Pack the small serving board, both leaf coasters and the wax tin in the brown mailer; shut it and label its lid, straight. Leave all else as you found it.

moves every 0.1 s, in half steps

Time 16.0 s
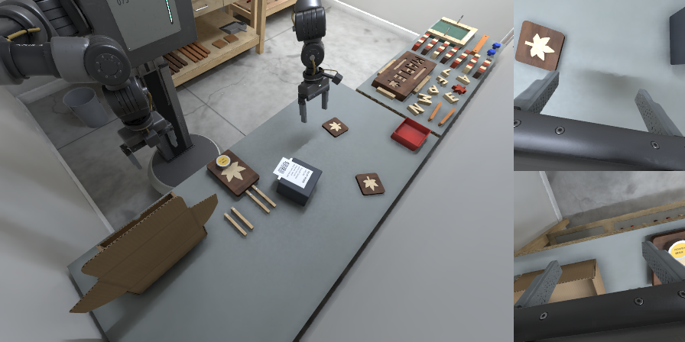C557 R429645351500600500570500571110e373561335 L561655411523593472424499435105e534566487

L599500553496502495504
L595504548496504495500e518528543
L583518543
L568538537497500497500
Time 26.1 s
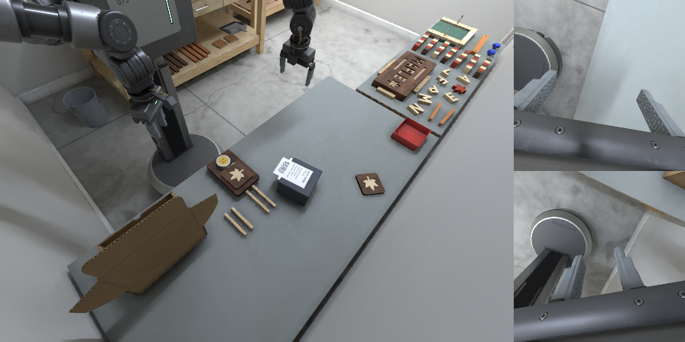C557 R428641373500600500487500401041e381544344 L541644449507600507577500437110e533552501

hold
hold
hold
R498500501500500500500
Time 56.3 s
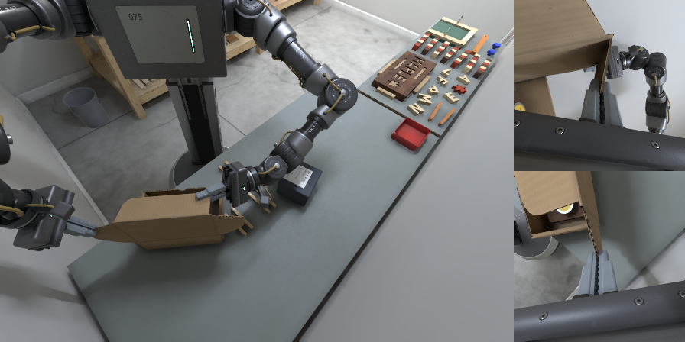C557 R410636290527596505515501401002e364558346 L467631309415483450495409540003e564620391

L504516492452514483500
L503508495467508489500
hold
L503496500
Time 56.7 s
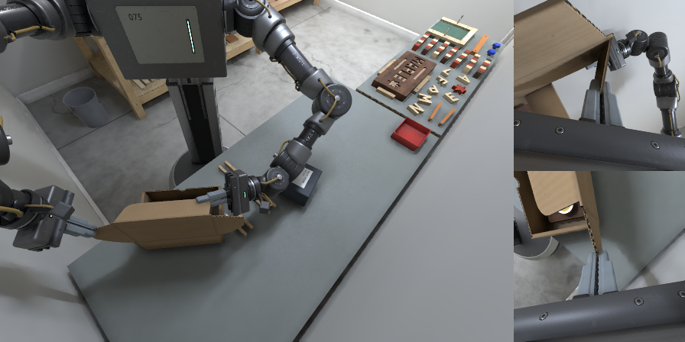C557 R410636290527596505515501401002e364558346 L467634308412478459492420560003e560622388

hold
hold
L504488505518500500514e515476503
L504480507538498505532e527464511
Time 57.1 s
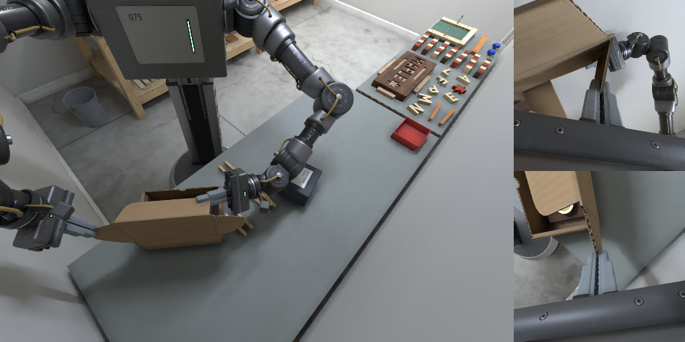C557 R410636289527596505515501401002e364558346 L467633308412481456493415552003e561621388

L505476512548494507500
L507474515549492509534
L516478526550488510500
L531476534550482510507
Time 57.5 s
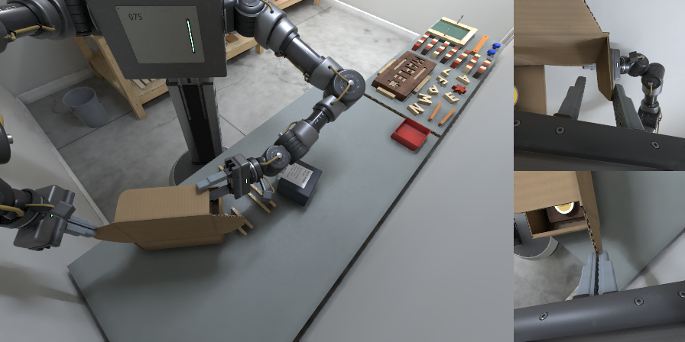C557 R410636290527596504515500401002e364558346 L469628312417492445497402519039e568614393

L542472541552478509500
L543470539548478507500
L536478530536488499500
L527484517518502487500
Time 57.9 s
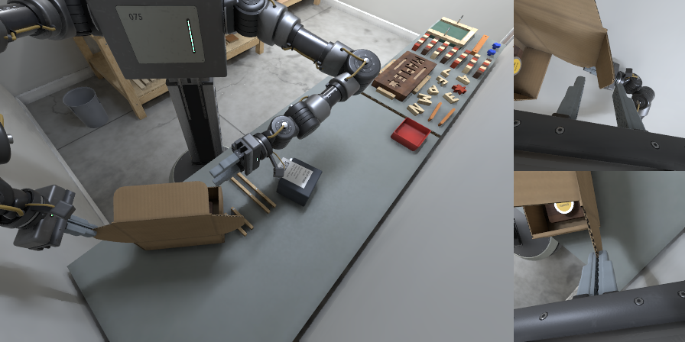C557 R410636290527596504514500401002e364558346 L476623319424506435499400491039e577605403

L518490506499520474500e512446505
L513496503485534466500
L510500499478542461500
L509500498477544460500
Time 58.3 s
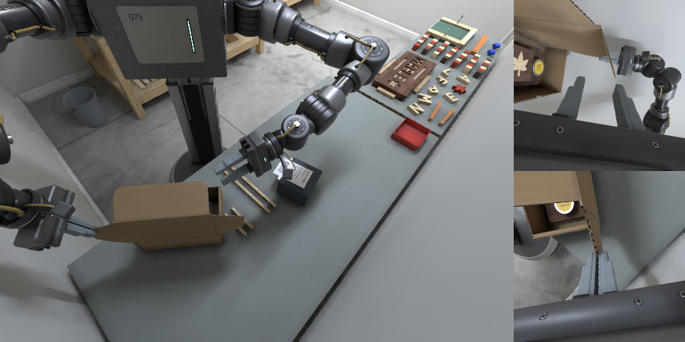C557 R410636290527596504514500401002e364558346 L480622320416520450476403501039e578596403

L510500497478542461500
L512500495478542461500
L512500495477542460500
L513500494475542461500
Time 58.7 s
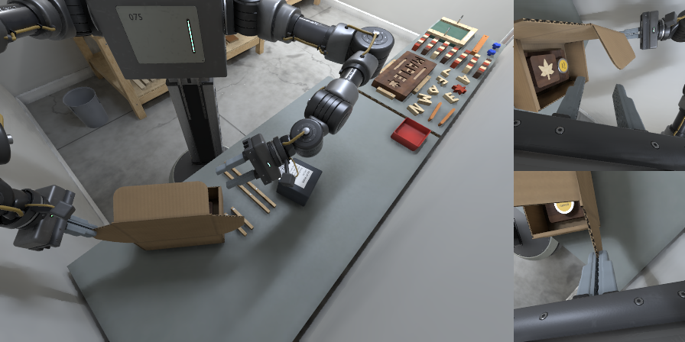C557 R410636290527596504514500401002e364558346 L482622319412538472455415527039e574586396

L515500493475542461500
L515502493477540460500e456424456
L516502491477542460500e451418457
L516500491477542460500e444420458
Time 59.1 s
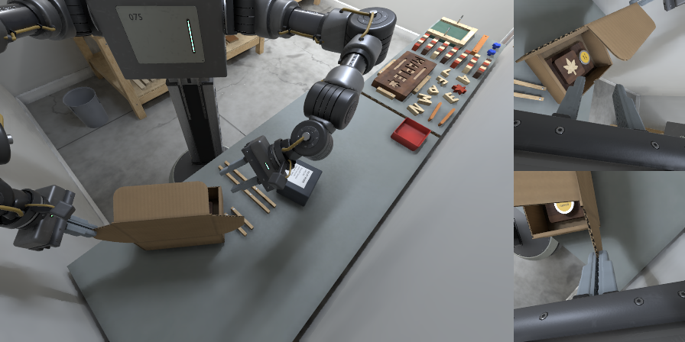C557 R410636290527596504514500401002e364558346 L486622317421560491447439559039e566571387

L518500490477542460500e439420462
L519502492477542460500e433418467
L521502490477542460500
L519502489477540460500
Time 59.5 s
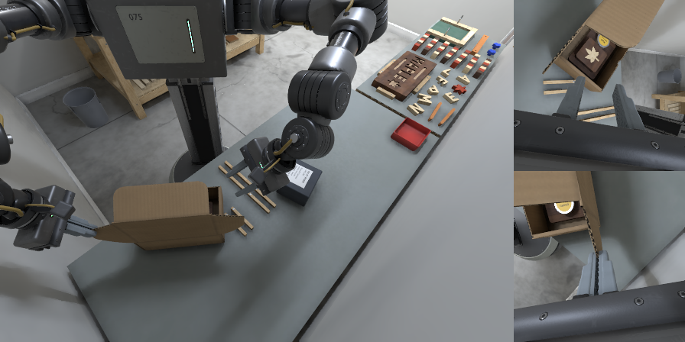C557 R410636290527596504514500401002e364558346 L490622315439579500455466582039e553556380

L520500486477540460500
L520502486477542460500e434456477
L518502485475542461500e444476477
L516504482478540464500e447484477
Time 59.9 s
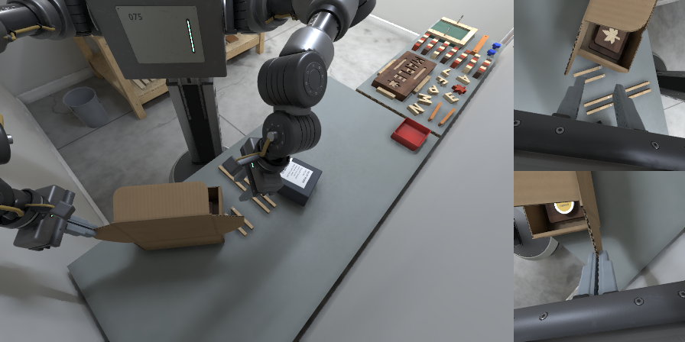C557 R410636290527596504514500401002e364558346 L493623312460592499472489595039e540546376

L510510455484528472500e438502466
L504516434490516482500e427520454
L499516449
L499508477499502498500
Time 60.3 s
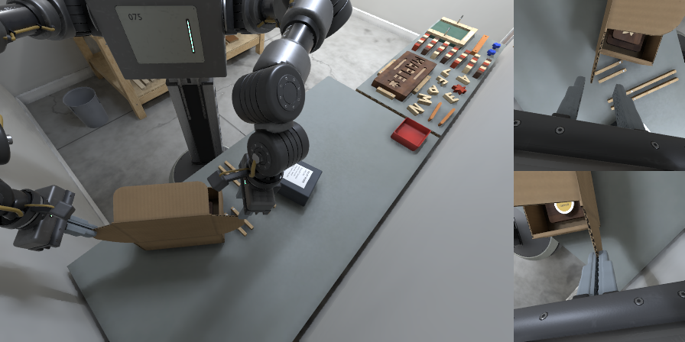C557 R410636289527596505515501401002e364558346 L494625302473596497486499599039e527548369

hold
hold
hold
hold
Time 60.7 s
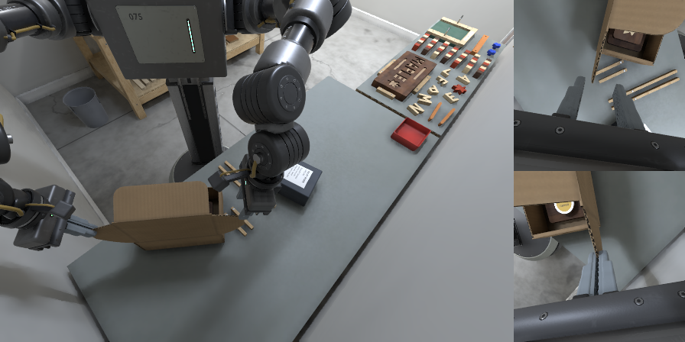C557 R410636290527596504514500401002e364558346 L494625302473596496486500599039e527548369

R501500502500502500500 L495522497500502500496
R501500504500506500500 L491544492500502500491
L485556489500504500500
L487552487
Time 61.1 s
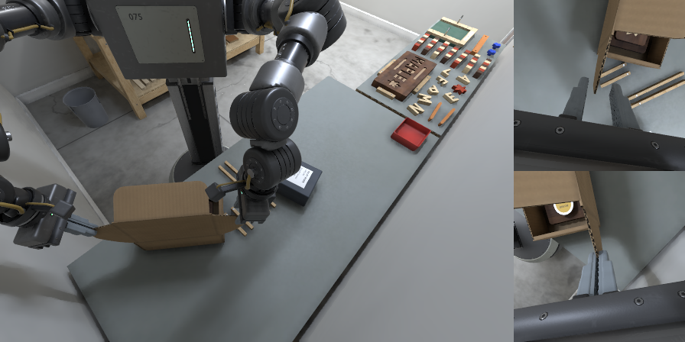C557 R410636290527596503512500401002e362558346 L492632300473596497487500599030e526552366

L492532494
hold
hold
L501498502500500500470
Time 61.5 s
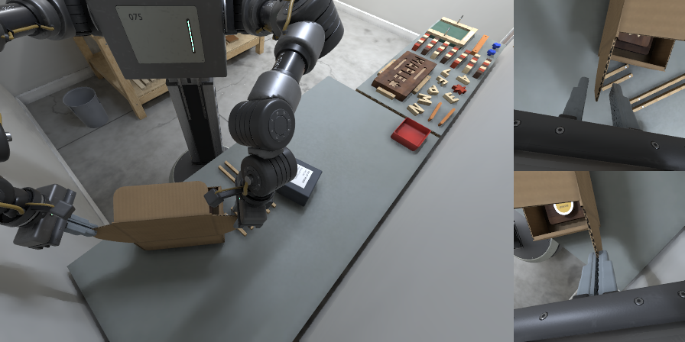C557 R410636290527596503512500401002e363558346 L491636300473596497488500599030e525555365

L500500500
hold
hold
hold
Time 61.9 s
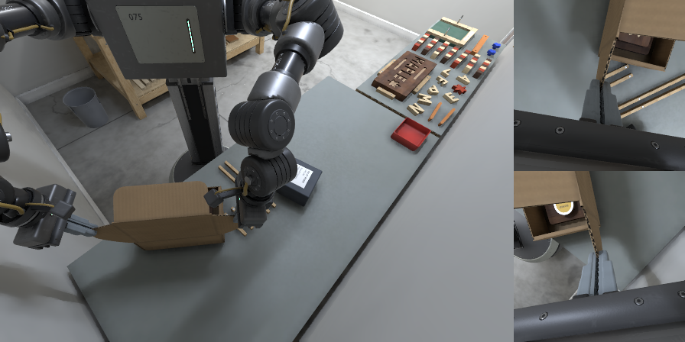C557 R410636290527596503512500401002e363558346 L491636299473596497488500599002e525555365

hold
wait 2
R501500510500516500500 L499498508500484500500
R500500518500532500500 L497500515500468500500
R501500523500540500500 L494500521500460500500
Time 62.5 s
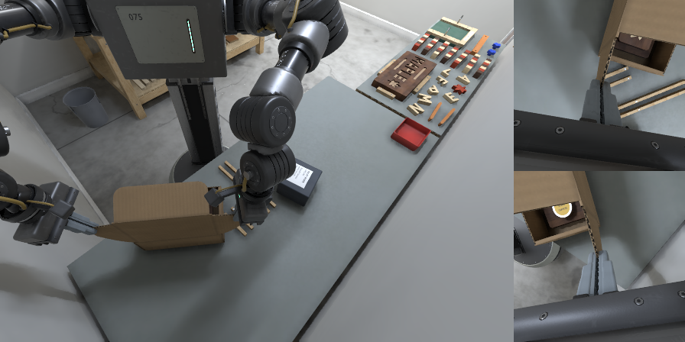C557 R410636291527596501504500400002e358558346 L491636300473596495481500598002e529555366

R502500522502540499500 L494500521500458500500
R504500520502542499500 L493500519501458502500
R507500520502542499500 L490500519501458502500
R507500520502542499500 L489500517501458502500
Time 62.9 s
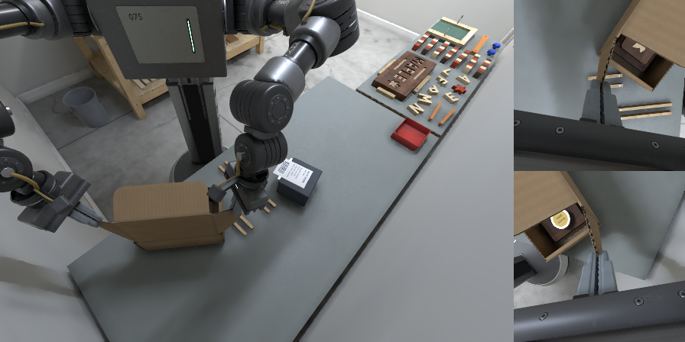C557 R410636296526596492471500404002e350559347 L490636305477596486450500586002e536555369

R508500519502540499500 L489500517501460502500
R510500518500540500500 L487498516501460502500
R511500519500540500500 L484498516501460502500
R511500519502542499500 L483498514500460500500
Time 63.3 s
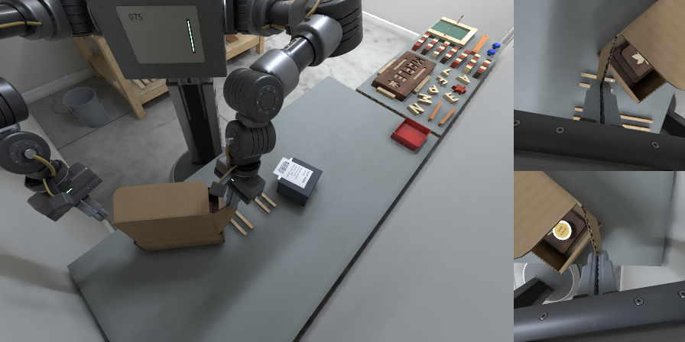C557 R412636300523596484445499417002e348559347 L487636308481596480427500568002e538556370

R513500518502542499500 L482498513500460500500
R513500515500540500500 L482500513501458502500
R514500514500540500500 L481500511501458502500
R516500513502540499500 L481500508501460502500e478492492
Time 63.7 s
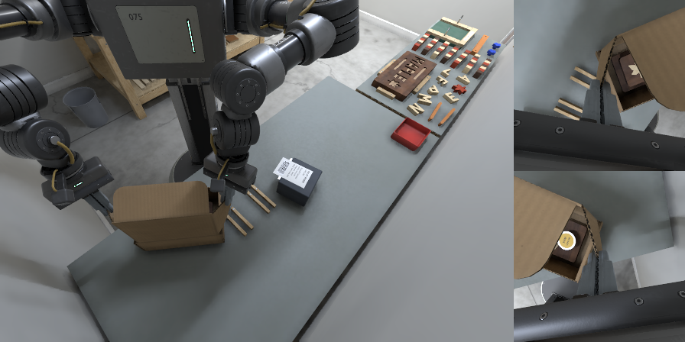C557 R414636302518596479425499433002e350560347 L484636310487596475412500547002e536556369

R517500511502540499500e530492498 L481498508503460500500
R517500511500542500500e538478502 L480498507502458499500
R519500510500540500500e539476503 L480500504500460500500
R521500509500540500500e541482502 L480500504500460500500
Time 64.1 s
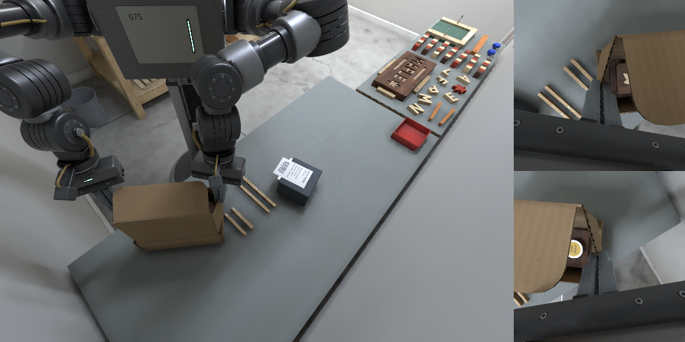C557 R418636305510596474408500462002e357556347 L479636312496596472401500515002e529554367

R519500507500540500500e545480504 L478500502501460502500
R519500505500542500500e548484504 L479500500501460502500e455486490
R518502506499538498500e544484505 L480500501497462500500e455482493
R510510515485526497500e522482508 L485508513486474499500e479490500
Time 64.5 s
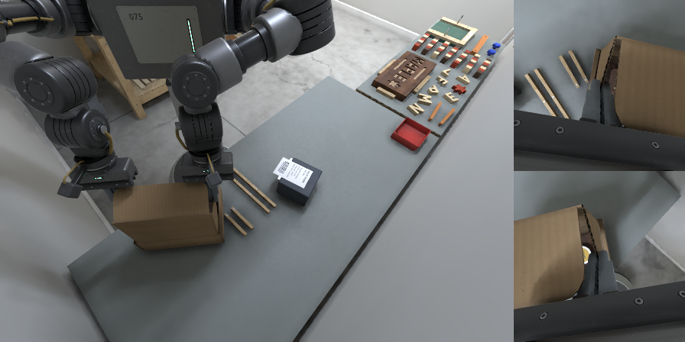C557 R422636306503596473401500487002e367553348 L476636312503596472400500490002e521552364

R501518526472512495500e497488505 L489516525472488498500
R497524534465504496500 L494522534465498496500
R496526535462502495500 L496526535462500495500
R494532534459500495500 L496530532459500495500e473506489
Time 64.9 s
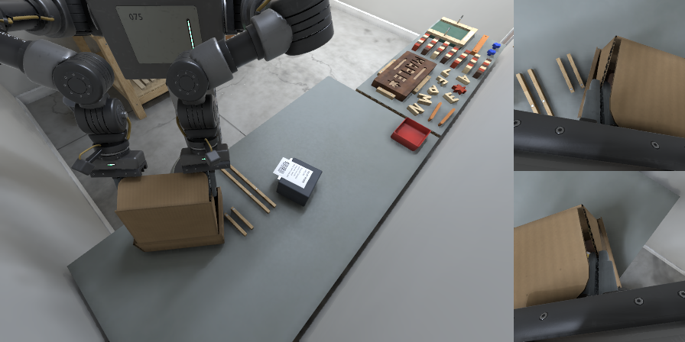C557 R423640312504586449400501495002e367552348 L474640318508586450402498482002e521553364

R496532529462500495500 L496532529462500495500e442496486
R498534528462500495500e582506504 L496536529462500495500e409498482
R498534525464500494500e612498516 L496534527465500496500e381502482
R499520517476500496500e584498516 L499522517477500498500e407504489
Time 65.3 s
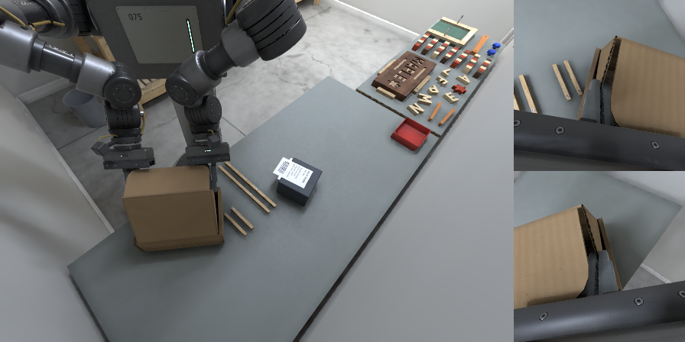C557 R422647317507568427400504494002e382554349 L473647323510568427402496483002e503553361

Re535500507 Le463502497
R500500500
hold
hold
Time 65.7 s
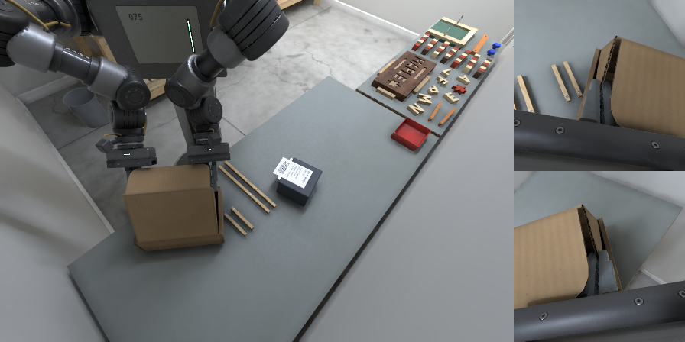C557 R422648318507566425400504494002e386554350 L473648324510566425402496483002e498553361

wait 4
R500498500500500500512
R501498502503500500525
hold
R501500507504500499518
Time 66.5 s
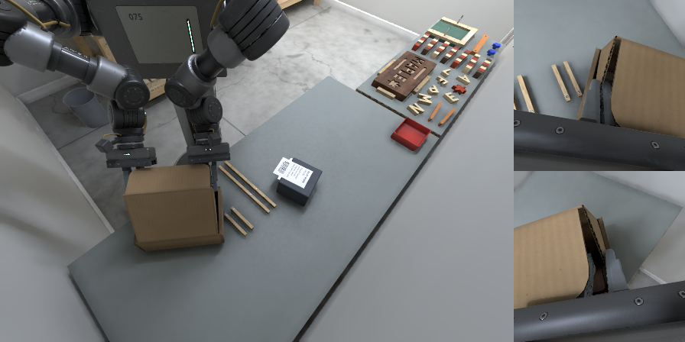C557 R422648318507567426400504494025e386553350 L473648324510566425402496483002e499553361

R496506527516500500500
R486512543528500502500
R455508533528498502500
R423502515520496502503
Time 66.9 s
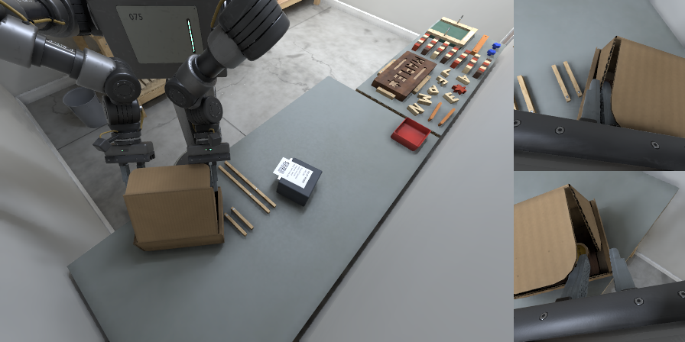C557 R418649325507577436400504494028e377552349 L473648324510566425402496483002e498553361

R415492495514490501500
R427482488513478503508e346492512
R463468487511456504500
R493458488509438505508 L500500500500500500500
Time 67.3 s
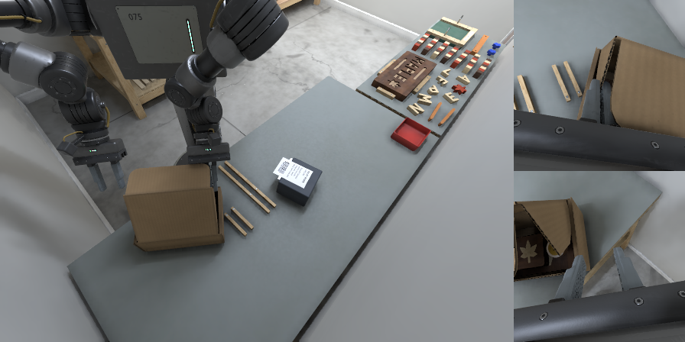C557 R404646323515582445402503478039e347551351 L473648324511566425402496483002e498553361

R508450488508428506500
R511448488508426506509
R511448491509426505500
R511448491509426505508e458490525
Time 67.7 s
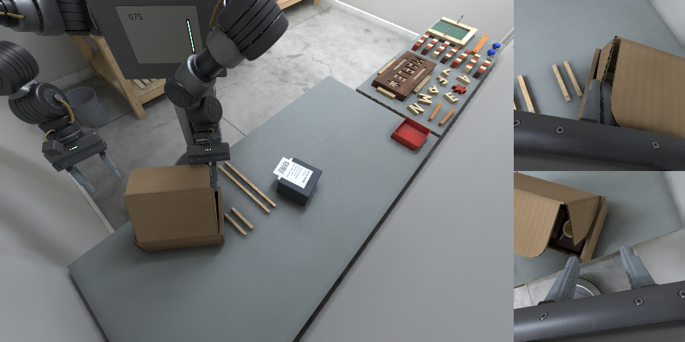C557 R406637321532586461421501438056e326552358 L473648324511566425402496482002e498553361

R511448491509426505500
R512452493509428505506
R519460492512432505500
R535472492518438506500
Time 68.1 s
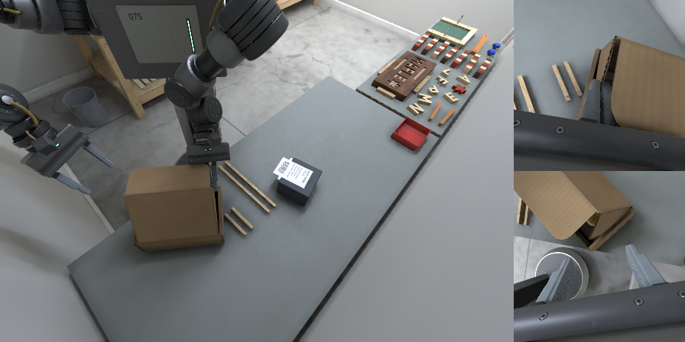C557 R408626319543590490467506406070e326549359 L473648324511566426402496482002e498553361

R563492489526448507500
R591510487532458507505
R606520487536466509500
R608524488536470506500
